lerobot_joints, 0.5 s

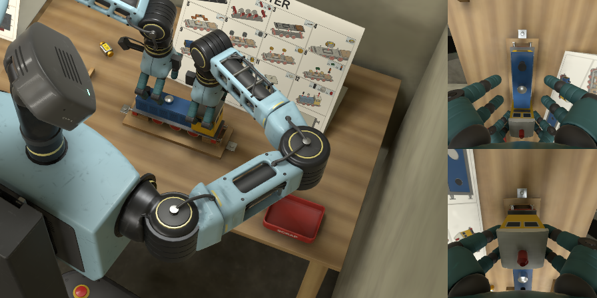R joints 87 31 -90 100 87 -88 -121, 456 -78 99, 0 0 -100, -98 -17 0, 49, tips 19 -32 119, 19 33 121, -19 32 121, -19 -33 121. L joints 121 17 -121 101 -63 66 80, 436 37 137, 0 0 -100, 98 17 0, 61, tips 19 39 122, 19 -38 122, -19 -38 122, -19 39 122. Torso joints 676. Base. Camera -388 -540 1459, 48 24 -84, 52 -85 6
{"right_j1.pos": 86.9, "right_j2.pos": 30.9, "right_j3.pos": -90.5, "right_j4.pos": 100.2, "right_j5.pos": 86.9, "right_j6.pos": -88.5, "right_j7.pos": -120.6, "right_grip.pos": 44, "right_thumb_x.pos": 18.6, "right_thumb_y.pos": -32.4, "right_thumb_z.pos": 119.1, "right_index_x.pos": 18.6, "right_index_y.pos": 32.7, "right_index_z.pos": 120.7, "right_middle_x.pos": -18.6, "right_middle_y.pos": 32.4, "right_middle_z.pos": 120.8, "right_ring_x.pos": -18.6, "right_ring_y.pos": -32.7, "right_ring_z.pos": 120.7, "left_j1.pos": 120.6, "left_j2.pos": 17.2, "left_j3.pos": -121.1, "left_j4.pos": 100.6, "left_j5.pos": -63.0, "left_j6.pos": 66.3, "left_j7.pos": 79.7, "left_grip.pos": 55, "left_thumb_x.pos": 18.6, "left_thumb_y.pos": 39.1, "left_thumb_z.pos": 121.7, "left_index_x.pos": 18.6, "left_index_y.pos": -38.3, "left_index_z.pos": 121.5, "left_middle_x.pos": -18.6, "left_middle_y.pos": -38.3, "left_middle_z.pos": 121.5, "left_ring_x.pos": -18.6, "left_ring_y.pos": 38.8, "left_ring_z.pos": 122.0, "t1.pos": 675.8, "forward.pos": 0.0, "left.pos": 0.0, "turn_left.pos": 0.0}

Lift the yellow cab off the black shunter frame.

{"right_j1.pos": 92.4, "right_j2.pos": 31.6, "right_j3.pos": -87.6, "right_j4.pos": 100.9, "right_j5.pos": 92.6, "right_j6.pos": -93.3, "right_j7.pos": -120.6, "right_grip.pos": 31, "right_thumb_x.pos": 18.6, "right_thumb_y.pos": -8.9, "right_thumb_z.pos": 110.1, "right_index_x.pos": 18.6, "right_index_y.pos": -2.9, "right_index_z.pos": 102.9, "right_middle_x.pos": -18.6, "right_middle_y.pos": -3.2, "right_middle_z.pos": 103.6, "right_ring_x.pos": -18.6, "right_ring_y.pos": 3.7, "right_ring_z.pos": 101.7, "left_j1.pos": 120.6, "left_j2.pos": 17.2, "left_j3.pos": -121.1, "left_j4.pos": 100.7, "left_j5.pos": -63.0, "left_j6.pos": 66.3, "left_j7.pos": 79.7, "left_grip.pos": 55, "left_thumb_x.pos": 18.6, "left_thumb_y.pos": 39.0, "left_thumb_z.pos": 121.7, "left_index_x.pos": 18.6, "left_index_y.pos": -38.6, "left_index_z.pos": 121.6, "left_middle_x.pos": -18.6, "left_middle_y.pos": -38.6, "left_middle_z.pos": 121.6, "left_ring_x.pos": -18.6, "left_ring_y.pos": 38.7, "left_ring_z.pos": 121.8, "t1.pos": 676.1, "forward.pos": -0.1, "left.pos": 0.0, "turn_left.pos": 0.0}
